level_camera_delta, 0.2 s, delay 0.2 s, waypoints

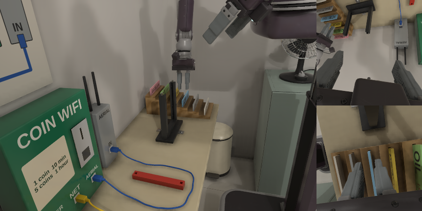R 89 349 965, -6 96 -26, -96 2 30, 23. L 151 79 583, -50 73 47, -70 -2 -71, 94. Camera 483, -3 41 91, 100 7 0

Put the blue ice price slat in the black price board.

R497505501501501501500 L501500501500499500500
